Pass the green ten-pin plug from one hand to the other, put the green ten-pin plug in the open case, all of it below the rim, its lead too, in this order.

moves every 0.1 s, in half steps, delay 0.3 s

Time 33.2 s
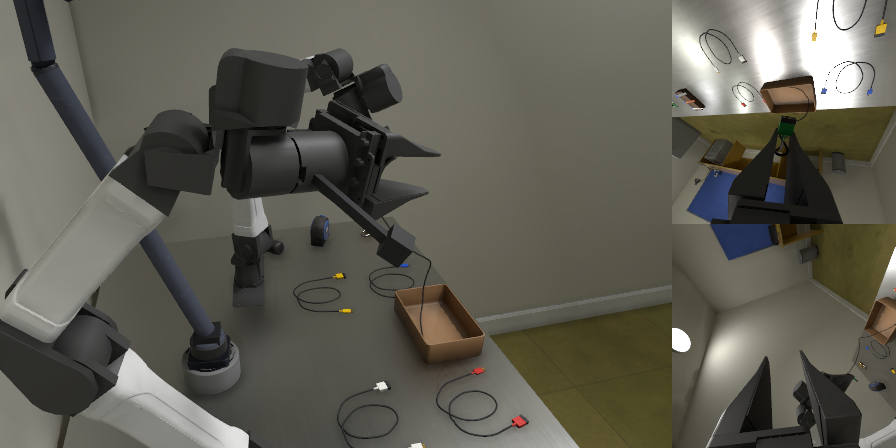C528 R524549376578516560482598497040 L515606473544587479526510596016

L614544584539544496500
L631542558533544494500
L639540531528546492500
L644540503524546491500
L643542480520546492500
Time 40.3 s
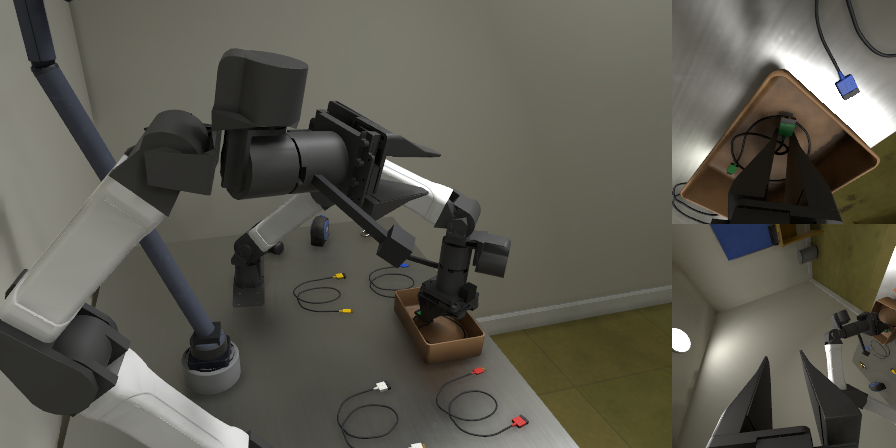C528 R524549376578516560482598497040 L546669465500600500574501567016

hold
hold
hold
L500500500
hold
hold
hold
L501500498500500500512
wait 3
L500502500
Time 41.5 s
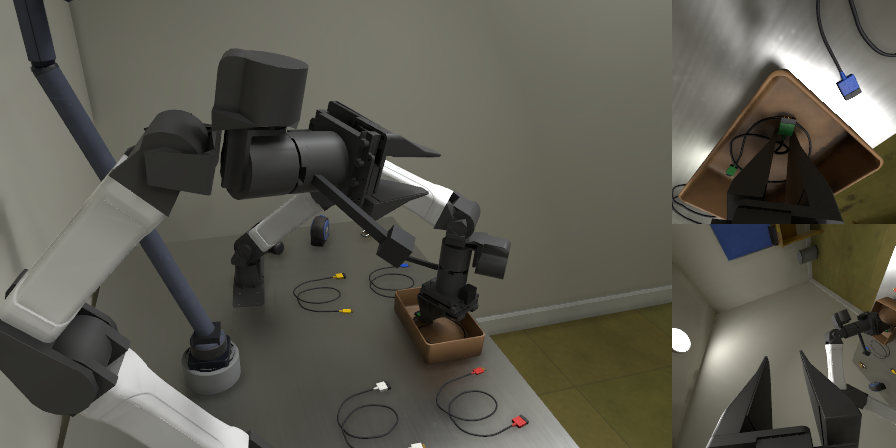C528 R524549376578516560482598497040 L546669465500600500574500567027

hold
hold
hold
hold
hold
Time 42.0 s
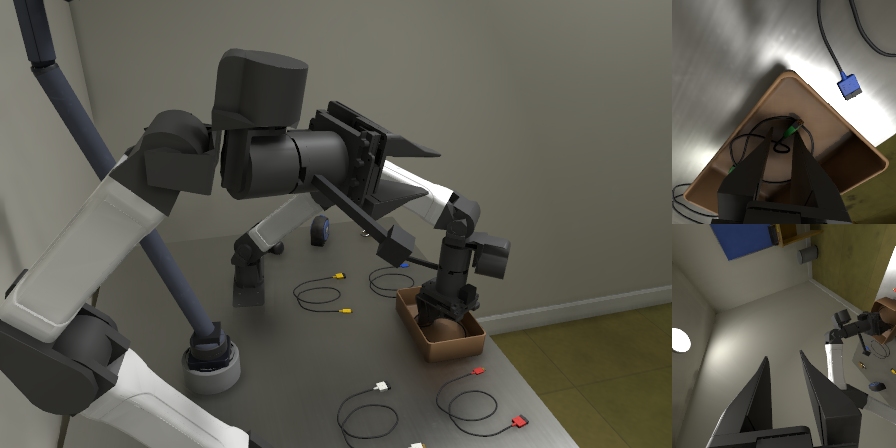C528 R524549376578516560482598497040 L546669465500600500574500567028

hold
L502502494498500499500
L501498490
L503482490497498497500
L503462490
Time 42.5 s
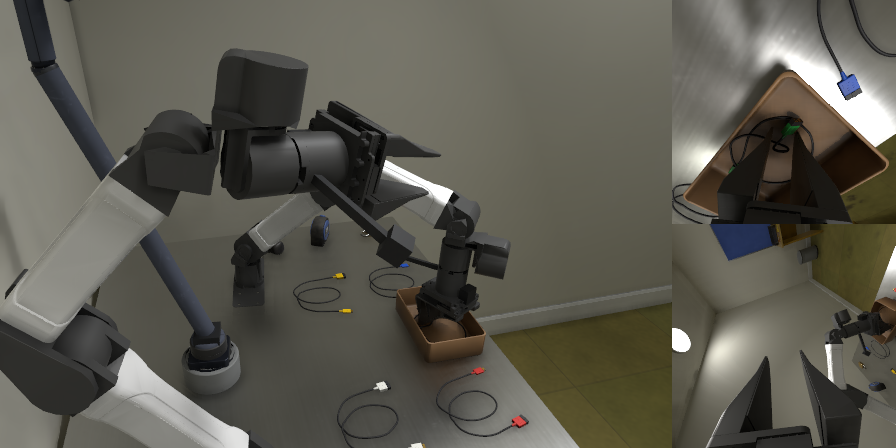C528 R524549376578516560482598497040 L546669465500600500574500567028

L498438493499498497500
L493418496499498497500
L478406503499498497500
L462402513499498497500
L446400522499498496500
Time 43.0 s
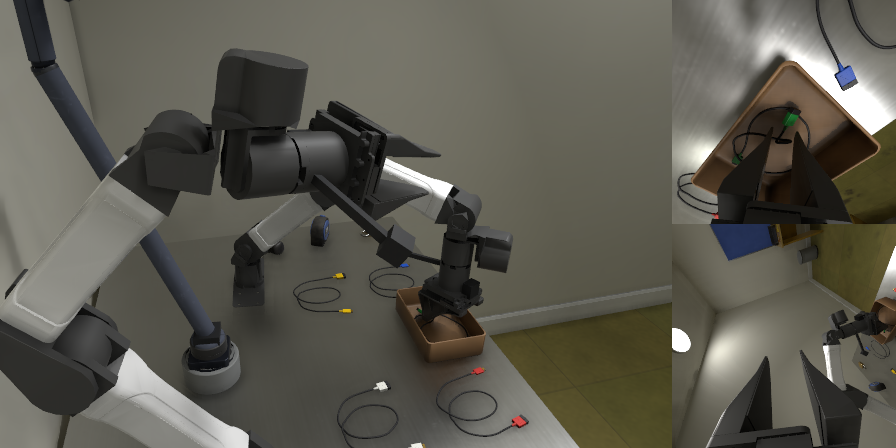C528 R524549376578516560482598497040 L548664463503600498574499567028

L436400527499498496500
L432408528498498493500
L436418527498498493500
L446436522
L461454517
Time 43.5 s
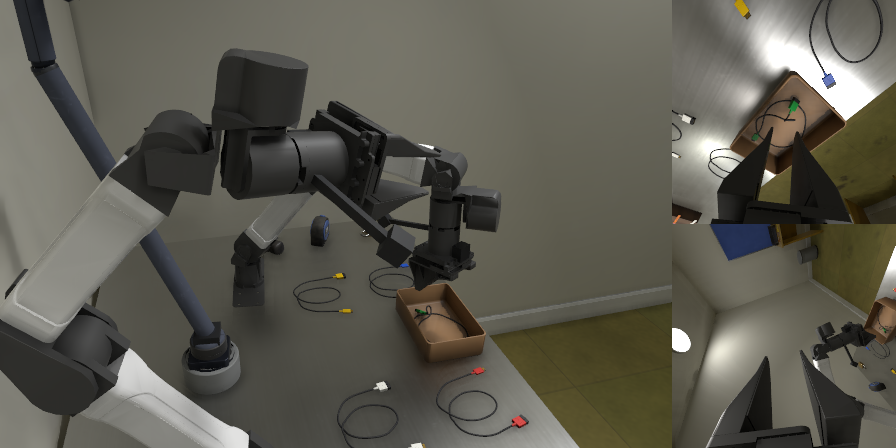C528 R524549376578516560482598497040 L541646465508600496574497567028

L475474511501498498500
hold
hold
hold
hold
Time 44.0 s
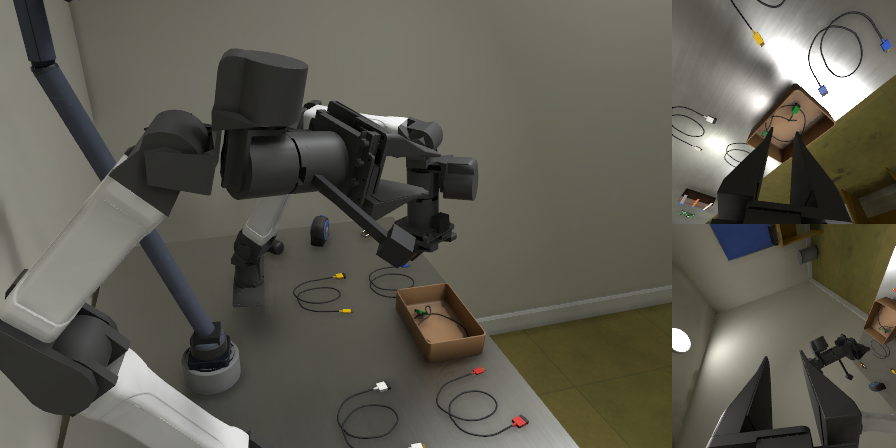C528 R524549376578516560482598497040 L533635468511599495574495568028

hold
hold
hold
hold
hold
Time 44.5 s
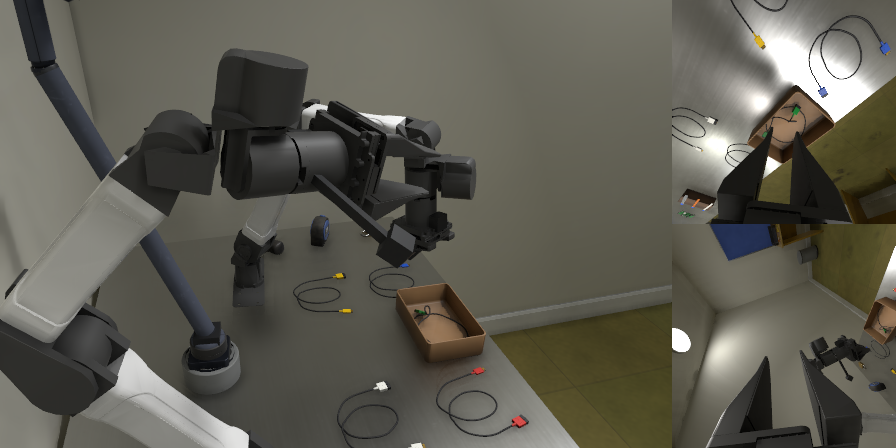C528 R524549376578516560482598497040 L533635469511599495573495568028

hold
hold
hold
hold
hold
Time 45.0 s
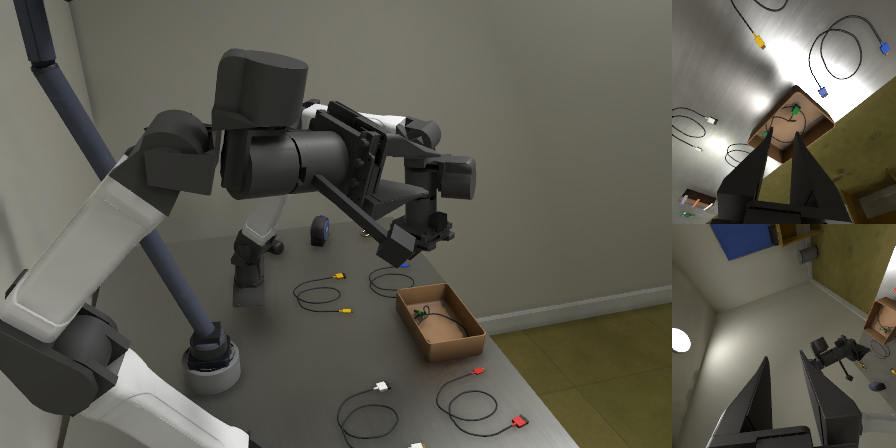C528 R524549376578516560482598497040 L533635469511599495573495568028

hold
hold
hold
hold
hold
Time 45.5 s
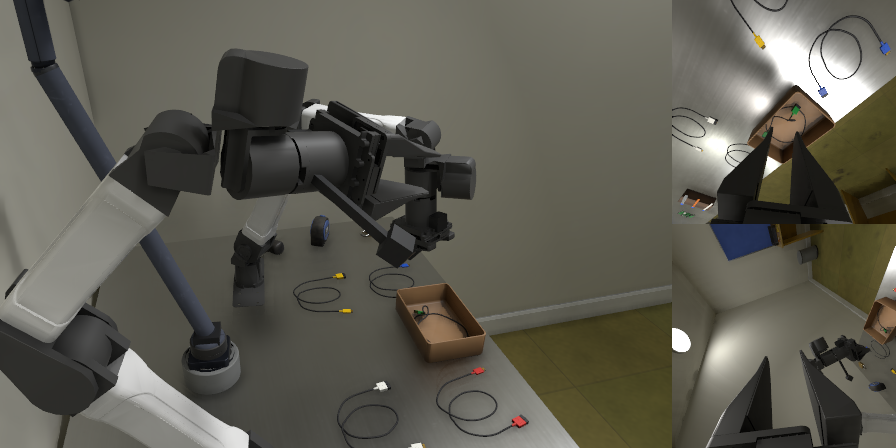C528 R524549376578516560482598497040 L533635469511599495573495568028

hold
hold
hold
hold
hold
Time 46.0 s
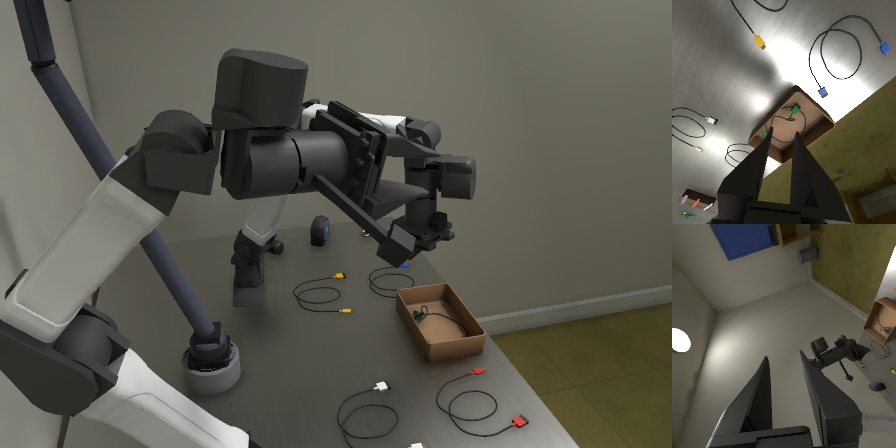C528 R524549376578516560482598497040 L533635469511599495573495568028

hold
hold
hold
hold
hold
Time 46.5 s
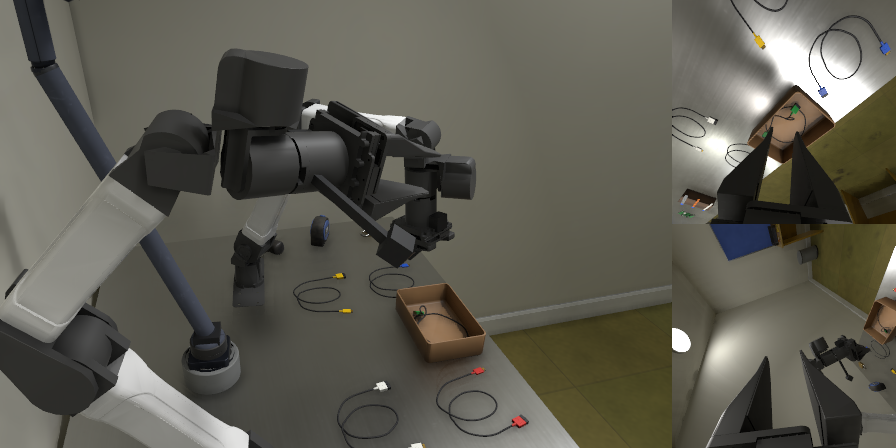C528 R524549376578516560482598497040 L533635469511599495573495568028

hold
hold
hold
hold
hold
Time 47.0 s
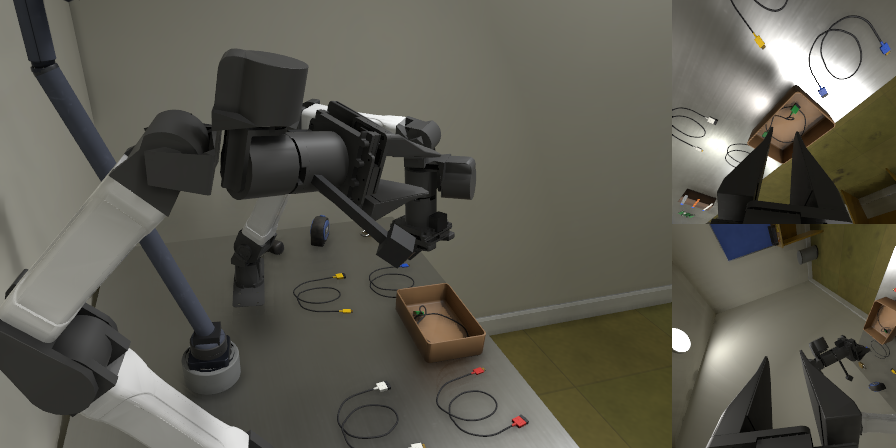C528 R524549376578516560482598497040 L533635469511599495573495568028

hold
hold
hold
hold
hold
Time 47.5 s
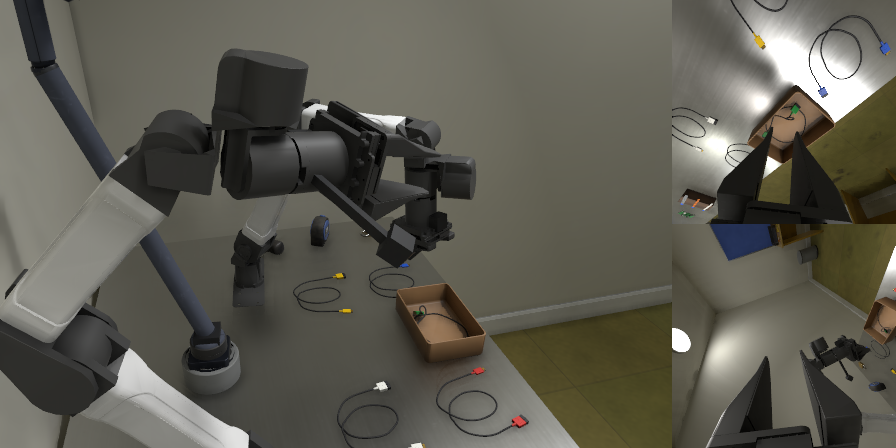C528 R524549376578516560482598497040 L533635469511599495573495568028

done
